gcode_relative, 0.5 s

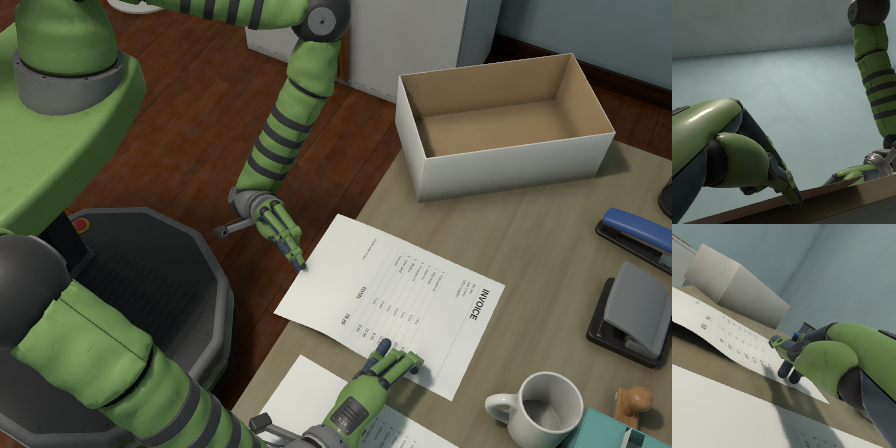R 753 -14 -18, 17 56 -81, 23 78 58, 0, tips 54 104 113, 24 91 143, 6 93 143. L 537 105 1, 86 -50 -3, -3 0 -100, 0, tips 16 -33 146, 15 -47 145, 6 -34 81. Camera 865 -338 909, -28 49 -82, 88 48 -2

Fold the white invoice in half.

T1 G91 G1 X0.0 Y0.1 Z0.0
T1 M100 (index) 0.2 1.1 0.0
T2 G91 G1 X0.0 Y0.1 Z0.0
T2 M100 (thumb) 0.4 -2.2 0.1
T2 M100 (index) 0.7 0.5 -1.8
T2 M100 (middle) 0.3 -0.6 -4.5
